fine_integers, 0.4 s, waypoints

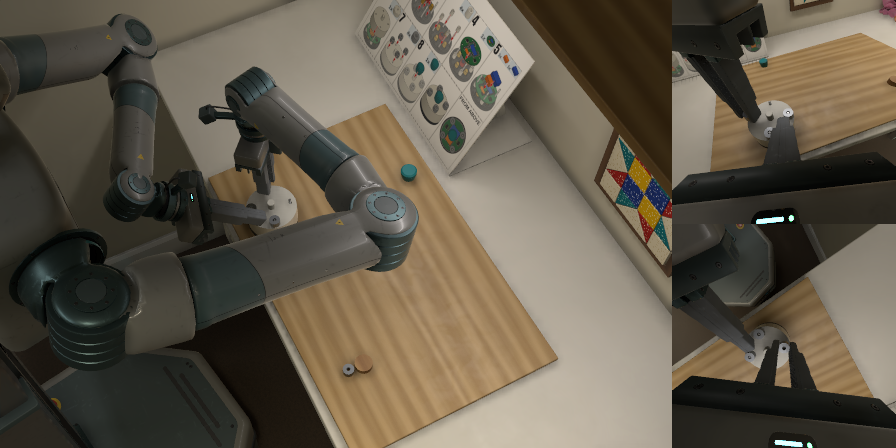R 485 22 87, 0 -1 -100, 79 61 -1, 19. L 433 -23 72, 73 -31 -61, -39 -92 0, 0. Base. Camera 34 -846 1534, 30 42 -86, 79 -61 -2
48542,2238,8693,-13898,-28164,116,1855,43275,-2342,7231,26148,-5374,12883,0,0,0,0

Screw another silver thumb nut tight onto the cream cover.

48564,2215,7271,-15348,-27388,122,1345,43270,-2303,6844,26256,-5412,12752,0,1,0,1
